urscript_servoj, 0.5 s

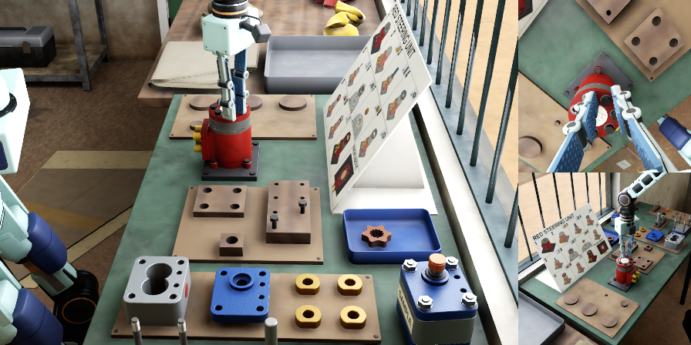R joints -13 28 -14 109 9 44 38, 489 16 969, 0 0 -100, -70 -71 0, 22. Torso joints 400. Base. Camera 314 -1095 1527, 16 83 -53, 98 -21 -2
servoj([-0.2242, 0.4865, -0.2370, 1.9067, 0.1644, 0.7718, 0.6710])
rq_move(214)
set_torso([0.400])
set_base([0.000, 0.000, 0.0000])

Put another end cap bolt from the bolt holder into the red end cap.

servoj([-0.1728, 0.4716, -0.2404, 1.8647, 0.1563, 0.8244, 0.6003])
set_base([0.000, 0.000, -0.0001])
